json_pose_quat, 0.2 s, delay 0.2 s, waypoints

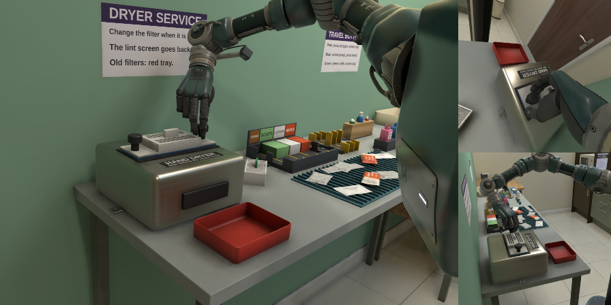R 442 -465 153, -3 0 -100, -7 100 0, 37, tips 15 20 124, 24 73 126, 6 72 125, -10 40 66, -21 39 60. Base. Camera 221 382 372, 17 -94 -30, -98 -20 8
{"arm": {"position": [0.442, -0.465, 0.153], "rotation": [0.016, 0.033, -0.999, 0.001], "gripper": 0.037, "thumb": [0.015, 0.020, 0.124], "index": [0.024, 0.073, 0.126], "middle": [0.006, 0.072, 0.125], "ring": [-0.010, 0.040, 0.066], "little": [-0.021, 0.039, 0.060]}, "base": [0.000, 0.000, 0.000]}

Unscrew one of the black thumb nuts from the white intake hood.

{"arm": {"position": [0.442, -0.464, 0.154], "rotation": [0.009, -0.312, -0.950, 0.003], "gripper": 0.038, "middle": [0.006, 0.073, 0.125], "ring": [-0.010, 0.039, 0.065]}, "base": [0.000, 0.000, 0.001]}
